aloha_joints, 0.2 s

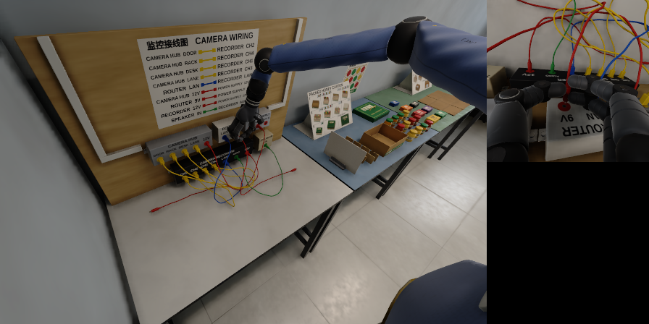R joints 91 50 -107 85 -61 7 39, 874 -389 217, 13 20 -97, 4 98 20, 1, tips 0 -14 159, 15 9 160, -15 11 161. Torso joints 890. Base. Camera 288 185 822, 51 -53 -68, -68 -73 6
[1.585, 0.876, -1.869, 1.480, -1.063, 0.116, 0.682, 0.01, 0.000, -0.014, 0.159, 0.015, 0.009, 0.160, -0.015, 0.011, 0.161, 0.890, 0.000, 0.000, 0.000]

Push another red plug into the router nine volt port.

[1.581, 0.870, -1.865, 1.469, -1.061, 0.112, 0.698, 0.00, 0.000, 0.006, 0.145, 0.015, -0.006, 0.151, -0.015, -0.007, 0.150, 0.890, 0.000, 0.000, 0.000]
